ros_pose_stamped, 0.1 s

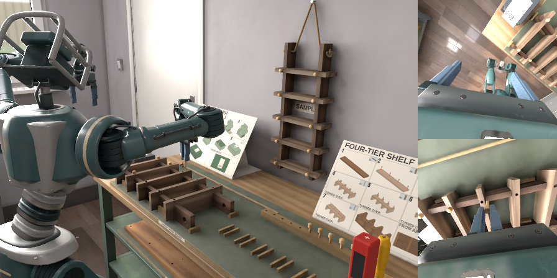R 503 -185 152, 0 -1 -100, -40 -91 1, 12. L 408 254 356, 0 0 -100, 0 -100 0, 110. Base. Camera -692 -939 643, 84 46 -28, 48 -88 0
right_pose: {position: {x: 0.5032, y: -0.1849, z: 0.1516}, orientation: {x: 0.979, y: -0.206, z: 0.000, w: 0.003}}
right_gripper: {position: 0.0122}
left_pose: {position: {x: 0.4081, y: 0.2543, z: 0.3560}, orientation: {x: 1.000, y: 0.000, z: 0.000, w: 0.000}}
left_gripper: {position: 0.1100}
base: {forward: 0.0000, left: 0.0000, turn_left: 0.000}

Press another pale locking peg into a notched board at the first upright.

right_pose: {position: {x: 0.5079, y: -0.1692, z: 0.1496}, orientation: {x: 0.978, y: -0.206, z: 0.002, w: 0.001}}
right_gripper: {position: 0.0003}
left_pose: {position: {x: 0.4079, y: 0.2540, z: 0.3560}, orientation: {x: 1.000, y: 0.000, z: 0.000, w: 0.000}}
base: {forward: 0.0000, left: -0.0001, turn_left: 0.000}
